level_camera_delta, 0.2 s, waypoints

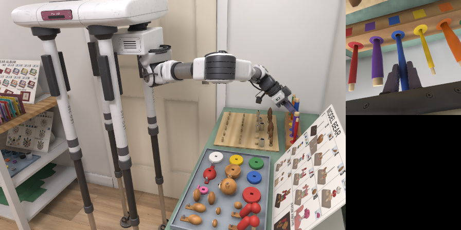R 493 483 1041, 67 71 -23, 33 -1 94, 17. Base. Camera 615, -3 41 91, 100 6 0

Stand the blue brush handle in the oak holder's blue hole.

R500517500500500500483 B500500500
